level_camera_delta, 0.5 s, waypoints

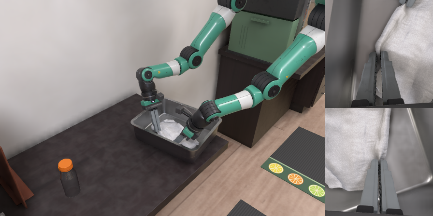R -19 764 959, 21 91 -34, -85 0 -53, 2. L 50 764 859, -49 84 23, 42 0 91, 7. Base. Camera 1524, 0 56 83, 100 0 0

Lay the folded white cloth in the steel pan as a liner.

R502469503500500500502 L503469504497513497501 B501500500
